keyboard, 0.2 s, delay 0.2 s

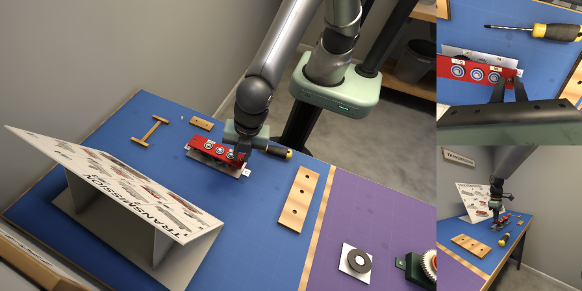R 90 568 405, 0 100 0, 98 0 -18, 18. Camera 1496, 4 79 61, 100 -5 0

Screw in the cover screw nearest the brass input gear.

> e8 x14
